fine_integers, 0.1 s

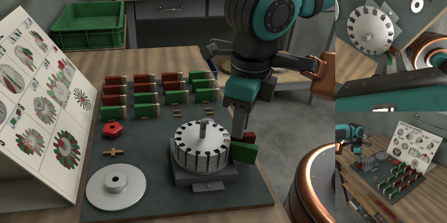R 625 219 107, 0 0 -100, -48 -88 0, 22. Camera 755 647 441, 2 -82 -57, -100 -1 -1
62464,21864,10681,30408,-7756,-11,2239

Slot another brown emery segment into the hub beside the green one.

64953,16764,10743,27924,-14417,73,2239
